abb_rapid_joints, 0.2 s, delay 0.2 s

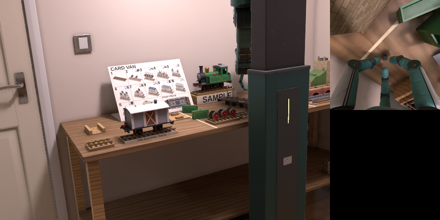R joints 36 38 72 -25 -78 -142, 499 -358 42, 0 0 -100, -25 97 0, 26, tips 0 -22 152, 18 11 152, -18 10 153. Torso joints 633. Base. Camera -1137 989 436, 88 -41 -24, -43 -90 -7
MoveAbsJ [35.9,37.6,71.8,-24.7,-77.7,-141.8], vmax, fine, tool0;
g_MoveTo 25.6;
Set_thumb [0.0,-21.6,152.2];
Set_index [18.3,10.6,152.2];
Set_middle [-17.8,10.3,152.6];
Set_torso [633.2];
Set_base [0.0,0.0,0.0];

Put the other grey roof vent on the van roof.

MoveAbsJ [36.2,36.8,68.2,-25.0,-73.6,-140.2], vmax, fine, tool0;
Set_thumb [0.0,-22.2,152.8];
Set_index [18.8,10.7,152.9];
Set_middle [-17.9,10.9,152.7];
